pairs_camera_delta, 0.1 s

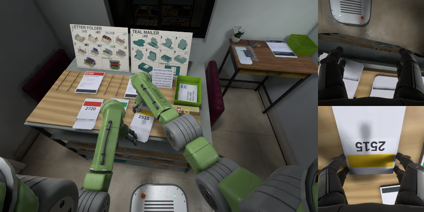R -78 32 826, 0 58 82, -97 -21 14, 115, tips 18 -66 148, 18 65 147, -18 65 147, -18 -66 147. L -194 181 708, -8 65 76, -99 0 -11, 126, tips 18 75 147, 18 -74 146, -18 -74 147, -18 74 147. Base. Head 0 55. Camera 727, 0 -57 -82

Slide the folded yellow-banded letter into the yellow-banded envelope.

R: position x=+1 y=+1 z=+1 rotation rx=+0.0 ry=+0.2 rz=-0.1 grip=-15 thumb thumb_x=+0 thumb_y=+7 thumb_z=+1 index index_x=+0 index_y=-15 index_z=+3 middle middle_x=+0 middle_y=-16 middle_z=+3 ring ring_x=+0 ring_y=+18 ring_z=+3 | L: position x=+1 y=+1 z=+4 rotation rx=+0.0 ry=-0.4 rz=-0.6 thumb thumb_x=+0 thumb_y=+0 thumb_z=+0 index index_x=+0 index_y=+1 index_z=+0 middle middle_x=+0 middle_y=+1 middle_z=+0 ring ring_x=+0 ring_y=+0 ring_z=+0 | base forward=+0 left=+0 turn_left=+0.0
